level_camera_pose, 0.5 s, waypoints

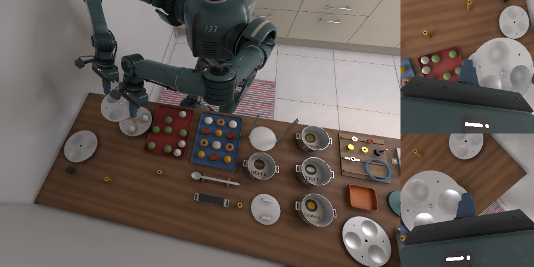R -440 632 462, -34 87 -36, -74 -1 67, 0. L -306 628 343, -31 87 -39, -76 3 65, 0. Base. Camera 833, -5 93 37, 100 6 0
R390658366466587464426499567000 L424657336469587461424503565000 B500500500

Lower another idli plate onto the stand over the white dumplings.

R392659364467586462425501566000 L422658337467586462425500566000
